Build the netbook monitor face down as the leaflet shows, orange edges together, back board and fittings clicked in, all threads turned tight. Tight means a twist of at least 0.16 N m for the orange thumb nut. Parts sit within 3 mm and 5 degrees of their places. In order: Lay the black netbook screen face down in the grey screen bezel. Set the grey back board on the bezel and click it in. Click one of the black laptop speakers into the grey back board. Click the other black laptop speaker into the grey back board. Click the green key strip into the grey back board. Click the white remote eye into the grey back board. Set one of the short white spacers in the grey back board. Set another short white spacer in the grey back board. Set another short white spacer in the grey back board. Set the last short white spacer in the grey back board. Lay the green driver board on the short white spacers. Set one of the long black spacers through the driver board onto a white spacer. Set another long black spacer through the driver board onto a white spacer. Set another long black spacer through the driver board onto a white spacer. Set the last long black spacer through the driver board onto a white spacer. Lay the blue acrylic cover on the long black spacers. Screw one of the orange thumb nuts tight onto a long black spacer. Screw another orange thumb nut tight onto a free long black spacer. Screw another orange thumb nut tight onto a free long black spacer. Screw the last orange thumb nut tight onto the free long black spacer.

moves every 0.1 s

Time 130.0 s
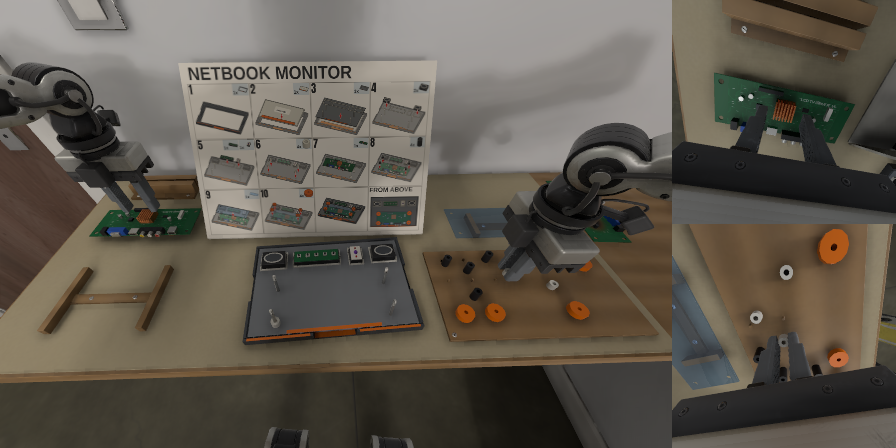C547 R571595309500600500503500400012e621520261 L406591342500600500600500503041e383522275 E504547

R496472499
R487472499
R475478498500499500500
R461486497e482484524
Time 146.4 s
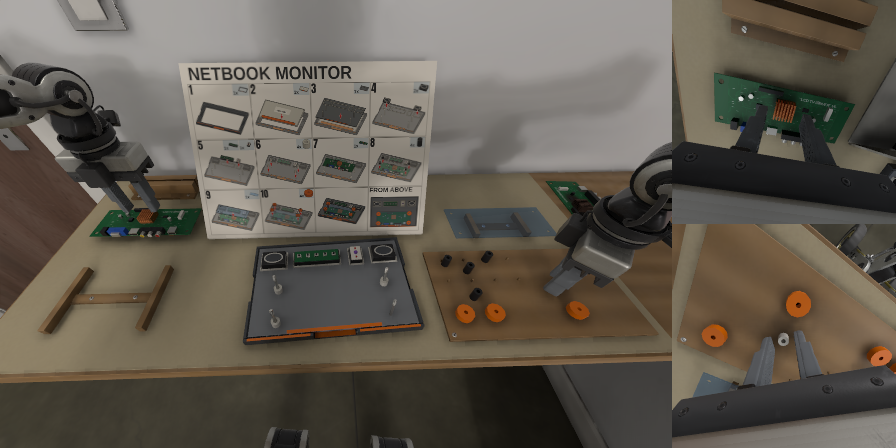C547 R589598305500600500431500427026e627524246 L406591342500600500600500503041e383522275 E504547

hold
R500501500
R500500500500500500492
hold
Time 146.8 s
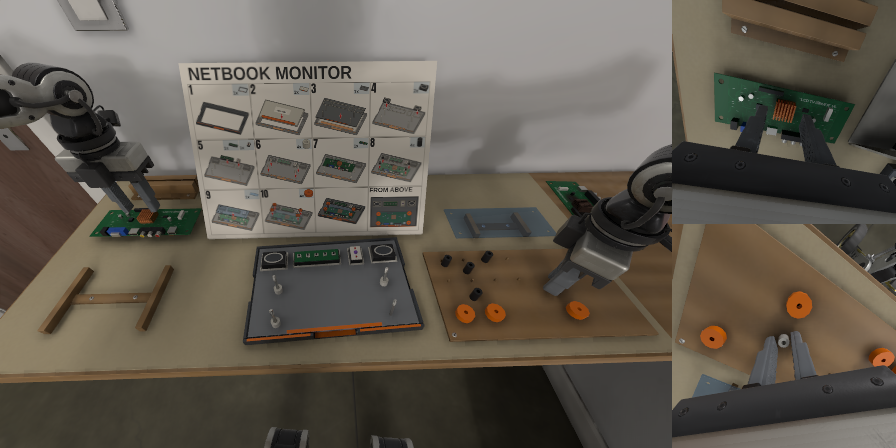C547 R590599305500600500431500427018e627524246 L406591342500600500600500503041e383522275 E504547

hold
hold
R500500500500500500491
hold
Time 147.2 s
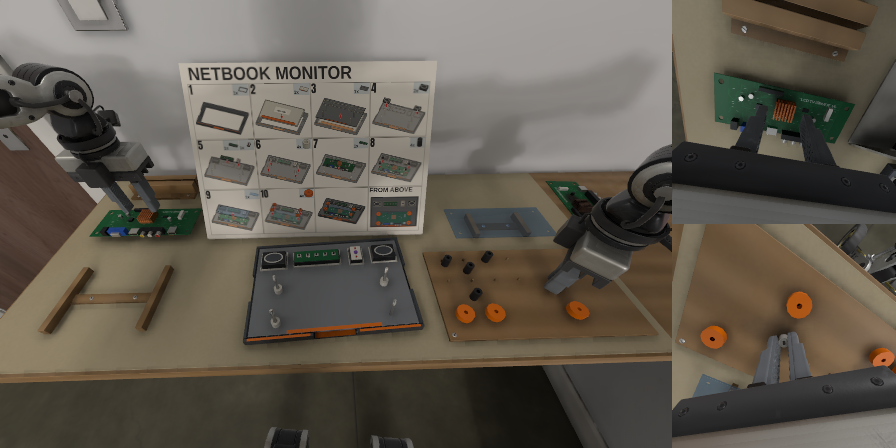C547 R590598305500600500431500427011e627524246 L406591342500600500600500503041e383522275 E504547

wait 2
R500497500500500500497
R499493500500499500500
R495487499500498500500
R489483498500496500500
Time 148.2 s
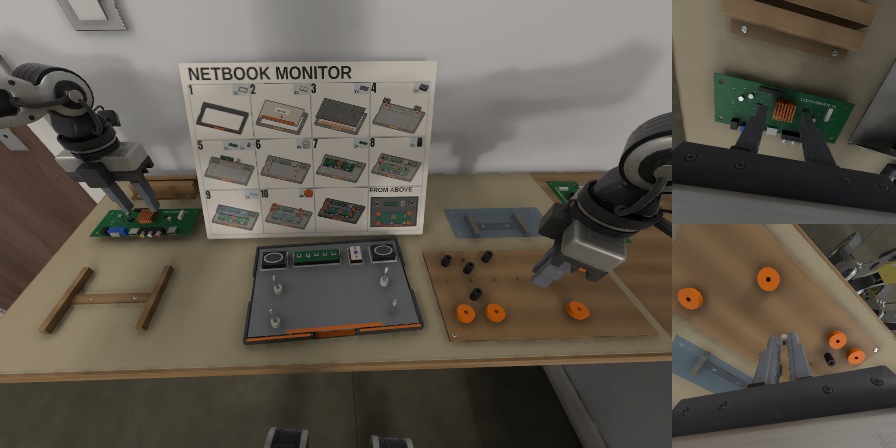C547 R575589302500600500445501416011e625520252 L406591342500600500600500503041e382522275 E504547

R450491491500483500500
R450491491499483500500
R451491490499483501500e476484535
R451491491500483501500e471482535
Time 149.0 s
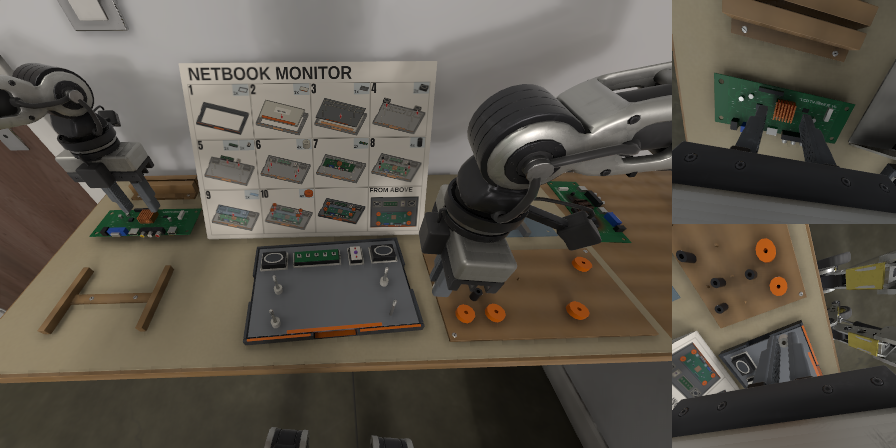C547 R532581294500600500494500400011e601508282 L406591342500600500600500503041e383522275 E504547

R464498493500488501500
R475502496500492500500e476498515
R487505498500495500500e486498508
R495505499
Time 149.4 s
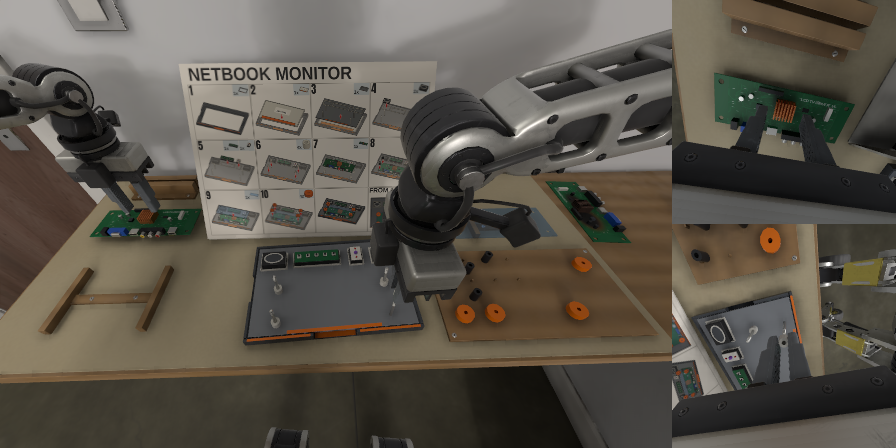C547 R521582292501600500508500400011e590507289 L406591342500600500600500503041e383522275 E504547

R500503500
hold
hold
hold
R500503500
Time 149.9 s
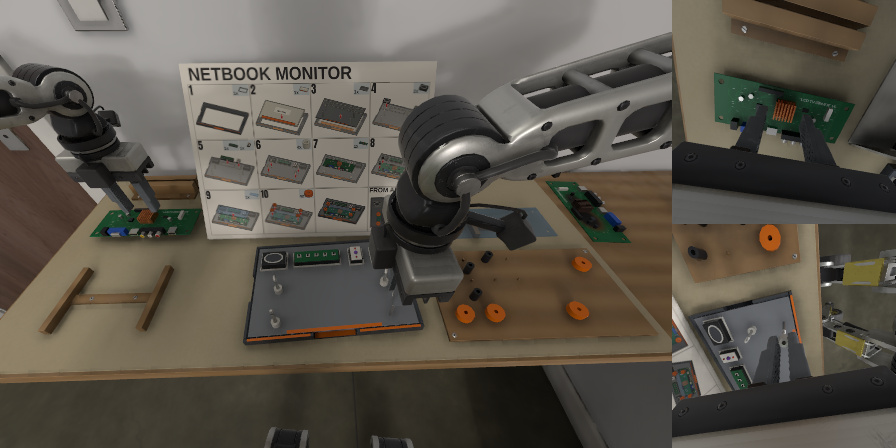C547 R521583292500600500508500400011e590507289 L406591342500600500600500503041e383522275 E504547

R500506501
R500509501
R500511500
R500514500
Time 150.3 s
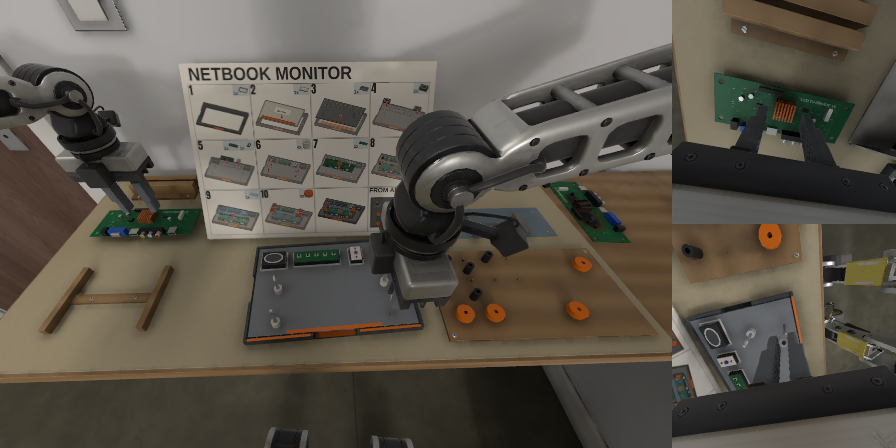C547 R521586292500600500508500400011e589509290 L406591342500600500600500503041e383522275 E504547

R500518500
R500520500
R500521500
R500515500
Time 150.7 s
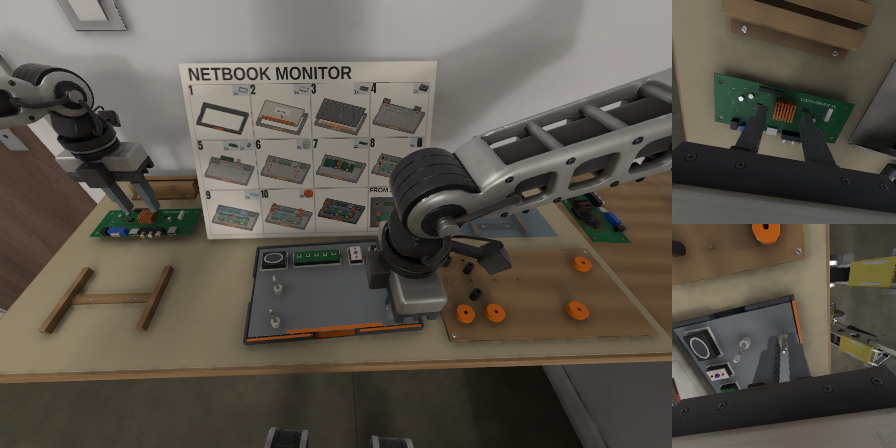C547 R521594292500600500508500400011e588514292 L406591342500600500600500503041e383522275 E504547

R500509500
hold
hold
hold
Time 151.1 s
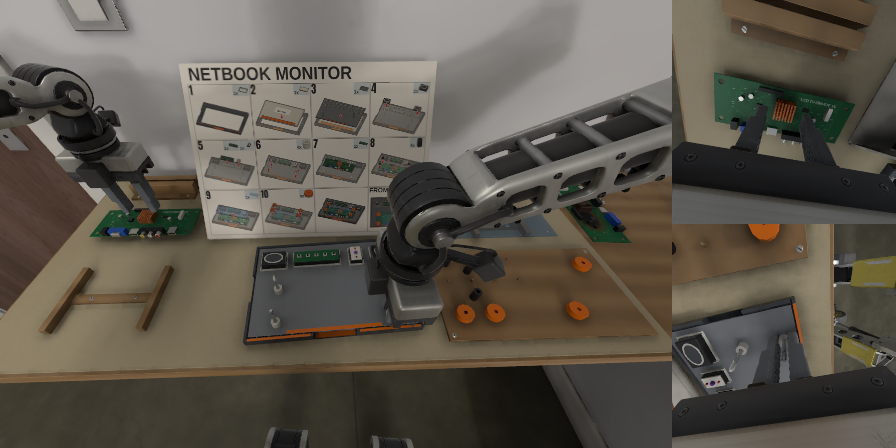C547 R521597292500600500508500400011e588515293 L406591342500600500600500503041e383522275 E504547

R500500500500500500503
hold
R500500500500500500505
hold
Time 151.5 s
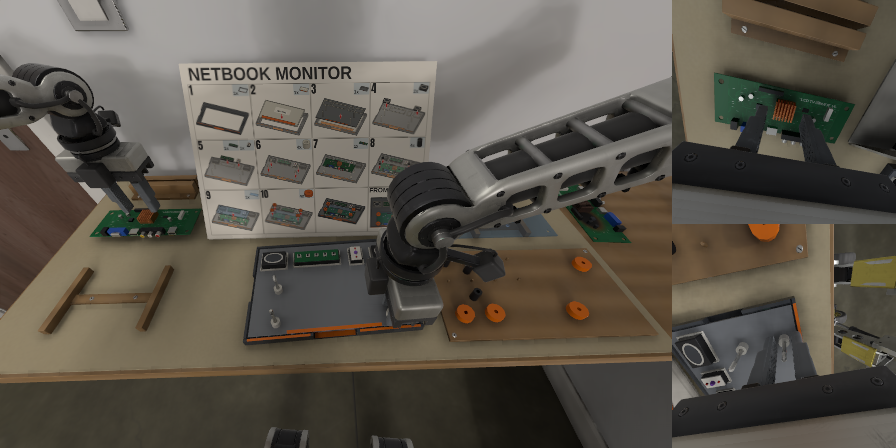C547 R521597292500600500508500400019e588515293 L406591342500600500600500503041e383522275 E504547

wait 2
R501498500 L500503500
R504496500 L500506500
R511493502 L500510499
R518491504500501500500 L501511499
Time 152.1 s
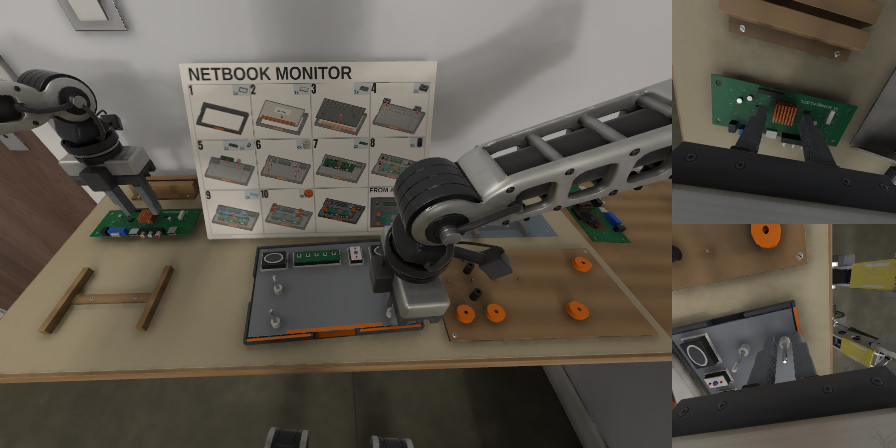C547 R523595292500600500508500400019e590514291 L406593342500600500600500503041e383523275 E504547

R527490509500502500500 L501509500
R534491516500502500504e532494477 L500506500500500500489
R536493525500502500500 L500503500
R534495532500502500503 L500501500500500500481
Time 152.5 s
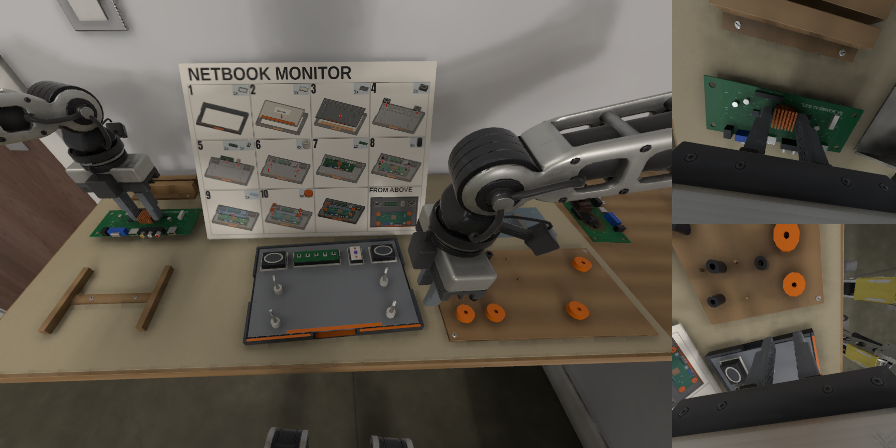C547 R536591299500600501505501400023e602513282 L406596342500600500600500503030e383524276 E504547

R529498535
R524500535500501500500
R517503528
R512505520 L500500500500500500492
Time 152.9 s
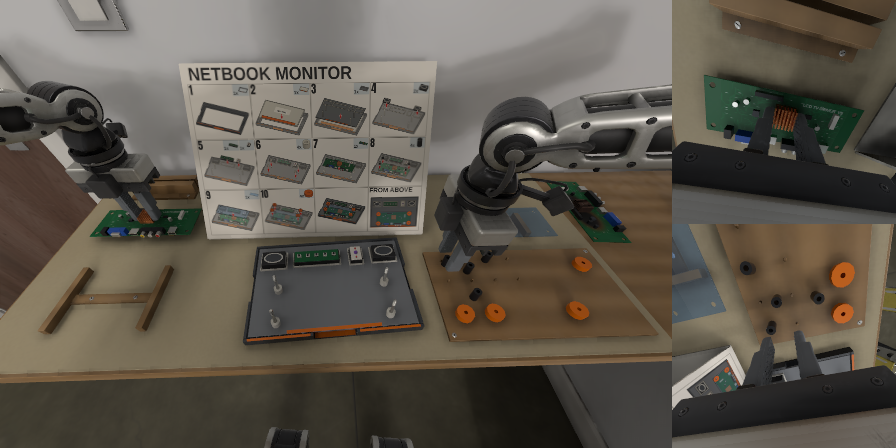C547 R547591313499600500504500400026e607515279 L406596342500600500600500503025e383524276 E504547

R506505511
R502504504
R500503500
R500501500
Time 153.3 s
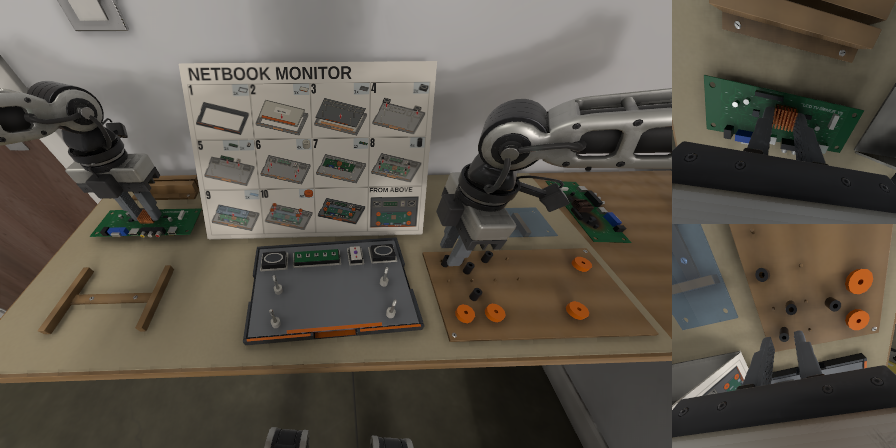C547 R549593316500600500504500400026e607516279 L406596342500600500600500503025e383524276 E504547

hold
hold
L500495500
L500488500
L500477500
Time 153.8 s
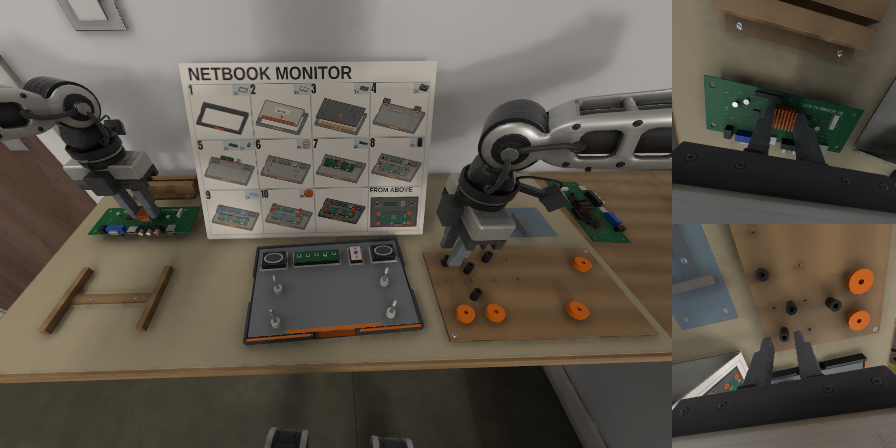C547 R549593316500600500504500400026e607516279 L406594342500600500600500503025e383523275 E504547

L500468500
L500461500
L500459500
L502459499e502485499
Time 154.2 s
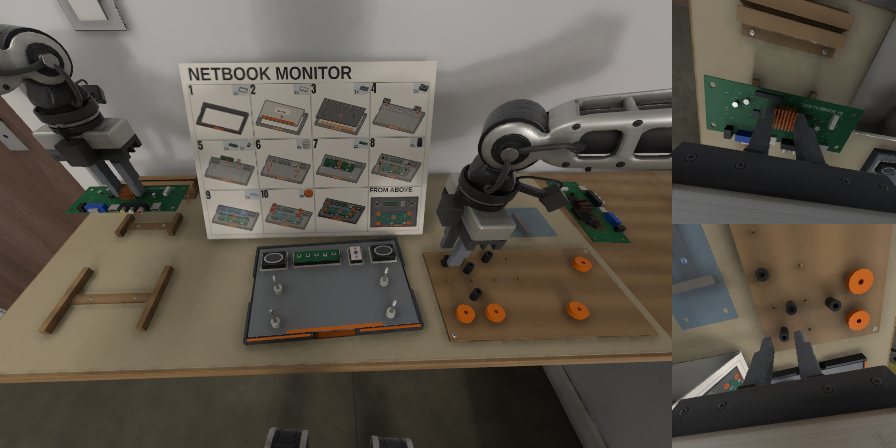C547 R548593316500600500504500400026e607516279 L406578342500600500600500503025e382519274 E504547

L506462498
L515471493
L526481488
L538490483500499500500
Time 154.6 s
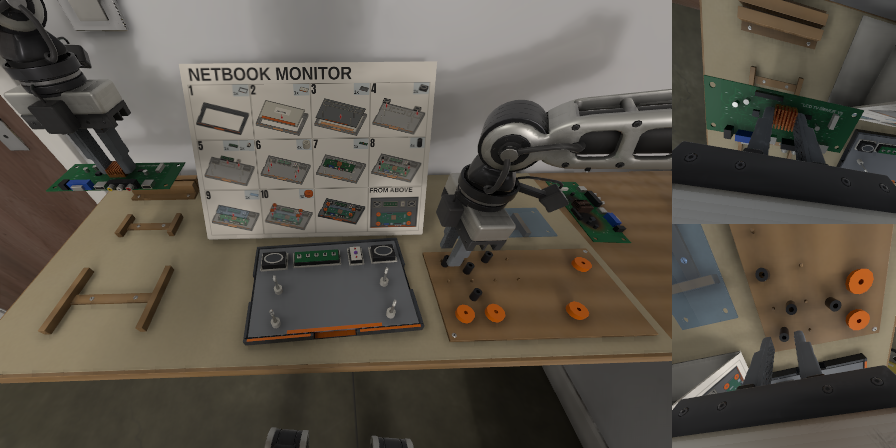C547 R548593316500600500504500400026e607516279 L412566339500600500600500503025e383515273 E504547

L546496479
L550499477499499500500
L550500477e509490509
L550500477500499500500e512487511
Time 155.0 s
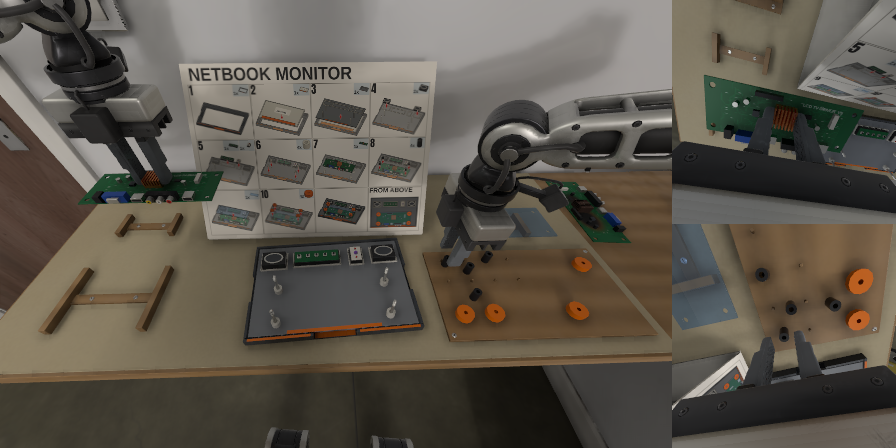C547 R548593316500600500504500400026e607516279 L433565329500600500600500504025e385512276 E504547

L550500477
L550500477
L550500477499499499500
L550500477
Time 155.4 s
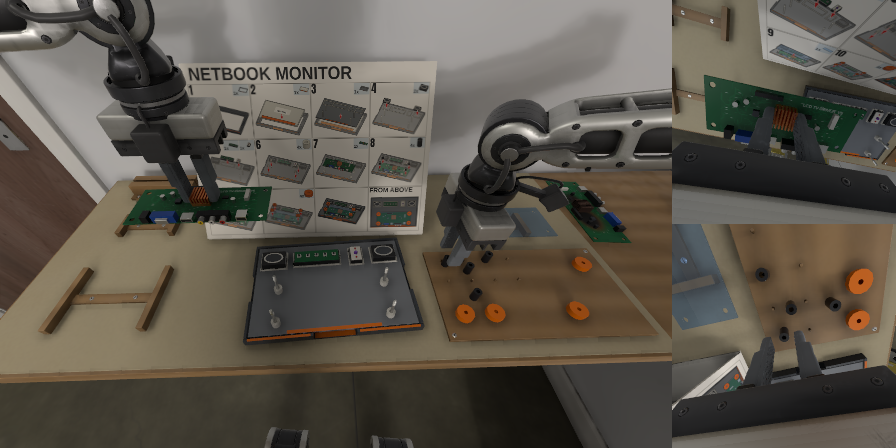C547 R548593316500600500504500400026e607516279 L455565319499600500600501505025e393507283 E504547

L550500476e529485520
L550500477500499500500
L550499477
L550500477500499499500
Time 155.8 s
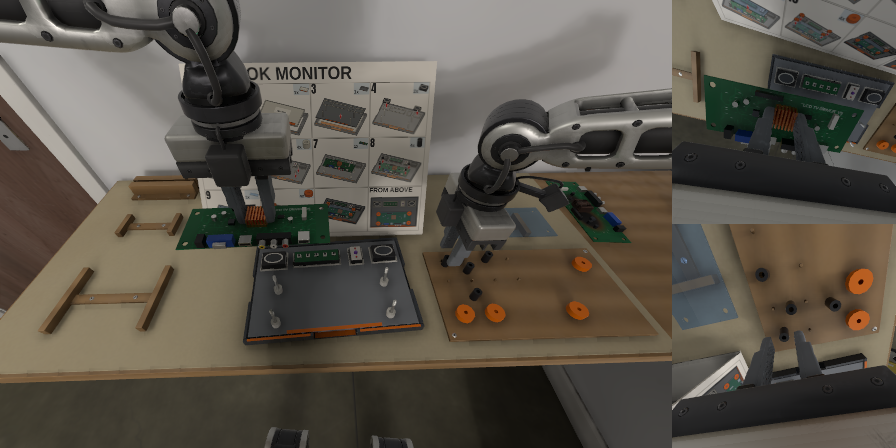C547 R548593316500600500504500400026e607516279 L476565309499600500600501507025e407501292 E504547

L549500478
L544504480
L536510483500499500500e537494511
L523519489e526500509
